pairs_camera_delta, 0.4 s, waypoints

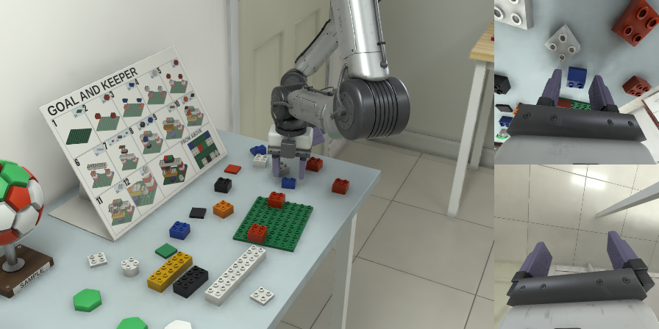R 212 -86 1756, 44 88 18, -20 29 -93, 94. L 98 12 1380, 0 87 50, 98 9 -17, 48. Base. Camera 1492, -1 -87 -50

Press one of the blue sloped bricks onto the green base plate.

R: position x=+0 y=+0 z=+0 | L: position x=+0 y=+16 z=+9 rotation rx=+0.1 ry=-0.4 rz=-0.2 | base forward=+0 left=+0 turn_left=+0.0
